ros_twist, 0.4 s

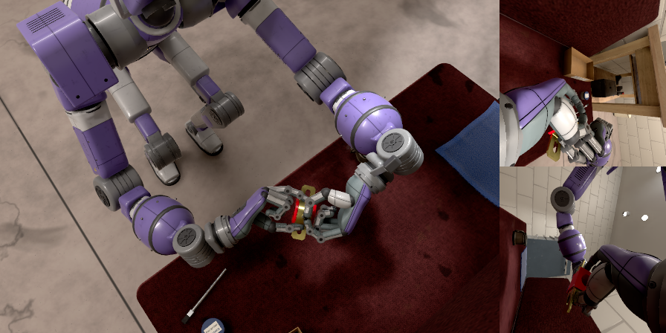R 644 1 167, 73 67 -14, -48 65 58, 24, tips 15 21 124, 16 76 125, 6 45 63, -10 43 56. L 663 -16 201, -55 -83 -5, -67 41 62, 0, tips 18 -36 106, 20 -53 108, 7 -45 62, -10 -44 55. Camera 859 -232 986, -39 24 -89, 61 79 -6

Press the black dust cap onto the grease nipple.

right_twist: {linear: {x: 0.000, y: 0.000, z: 0.000}, angular: {x: 0.00, y: 0.00, z: 0.00}}
right_gripper: {position: 0.009}
right_thumb: {thumb_x: 0.000, thumb_y: 0.000, thumb_z: 0.000}
right_index: {index_x: 0.000, index_y: 0.000, index_z: 0.000}
right_middle: {middle_x: 0.000, middle_y: 0.000, middle_z: 0.000}
right_ring: {ring_x: 0.000, ring_y: 0.000, ring_z: 0.000}
left_twist: {linear: {x: 0.004, y: 0.001, z: -0.005}, angular: {x: 0.00, y: 0.00, z: 0.00}}
left_gripper: {position: 0.000}
left_thumb: {thumb_x: 0.000, thumb_y: 0.000, thumb_z: 0.000}
left_index: {index_x: 0.000, index_y: 0.000, index_z: 0.000}
left_middle: {middle_x: 0.000, middle_y: 0.000, middle_z: 0.000}
left_ring: {ring_x: 0.000, ring_y: 0.000, ring_z: 0.000}
